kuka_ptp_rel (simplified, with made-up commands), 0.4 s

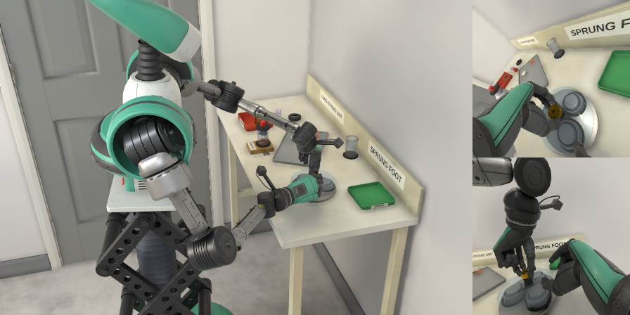R joints 26 20 -69 88 -71 -30 151, 476 126 87, 42 78 -46, 85 -16 50, 21, tips 16 22 124, 15 72 126, 7 44 74, -10 40 66, -21 39 59. L joints 52 34 -68 93 26 -106 117, 496 208 68, 0 -1 -100, -36 -93 1, 25, tips 15 -26 124, 24 -66 126, 6 -66 124, -10 -40 65, -21 -39 58. Torso joints 330. Base. Camera 165 -1260 1020, 4 86 -51, 100 -7 -3

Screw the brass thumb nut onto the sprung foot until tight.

R: PTP_REL {A1 0.02, A2 0.04, A3 0.03, A4 0.04, A5 0.06, A6 0.04, A7 0.00}
R: GRIP(21.2)
L: PTP_REL {A1 1.05, A2 16.42, A3 -5.56, A4 11.93, A5 1.05, A6 32.56, A7 -33.60}
L: GRIP(9.2)
L: SET_thumb({thumb_x -0.2, thumb_y -4.3, thumb_z -1.3})
L: SET_index({index_x 0.6, index_y 4.1, index_z -1.4})
L: SET_middle({middle_x 0.1, middle_y 2.7, middle_z -0.5})
L: SET_ring({ring_x 0.1, ring_y 0.1, ring_z -3.1})
L: SET_little({little_x 0.5, little_y 0.2, little_z -2.5})
